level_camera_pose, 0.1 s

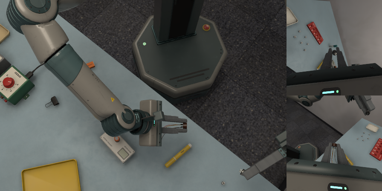R 114 937 211, 72 69 10, -2 17 -99, 19. L 297 906 61, -78 39 -49, -37 -92 -15, 17. Camera 1122, -1 95 32, 100 1 0
R528734303572569510498517401019 L574726265422539451463408485017

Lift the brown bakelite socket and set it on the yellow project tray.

R540732292575566499478523405000 L574726265422539451463408485000
